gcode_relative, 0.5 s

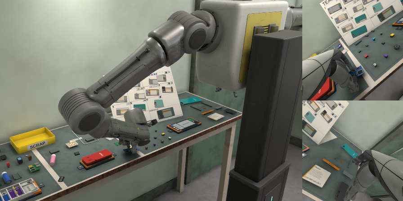R 370 -467 131, 0 0 -100, 100 -3 0, 104, tips 9 -10 133, 25 112 135, 7 113 135, -11 113 131. L 371 226 18, -2 -8 -100, -98 18 0, 11, tips 17 -32 122, 18 -71 124, 7 -47 76, -11 -44 67. Base. Camera -518 901 697, 69 -62 -37, -66 -75 2

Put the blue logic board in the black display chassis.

T2 G91 G1 X6.2 Y-54.2 Z19.0 A0.1 B-0.5 C-13.2 S7.3
